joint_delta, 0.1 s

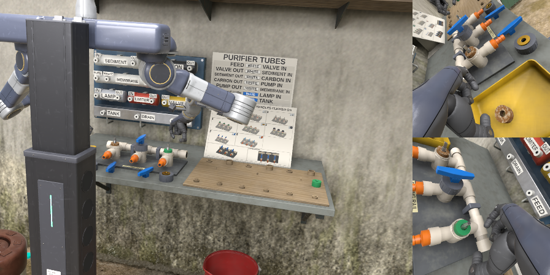R joints 61 68 -97 96 75 -49 -13, 493 -169 127, 0 0 -100, 67 74 0, 30, tips 15 16 107, 16 78 108, 6 44 69, -10 40 61, -22 40 55. L joints 59 53 -68 67 85 -89 -86, 484 292 92, 1 0 -100, -7 100 0, 29, tips 16 -16 107, 16 -78 108, 6 -43 71, -10 -41 60, -22 -40 55. Torso joints 642. Base. Camera -1054 -605 582, 95 19 -26, 21 -97 7

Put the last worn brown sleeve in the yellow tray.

R582503495508481504536499t500500500i500500500m500499505r500500502l501499504 L472506492564505510582501t500500500i500499500m500499503r500501505l501501504 B500500500
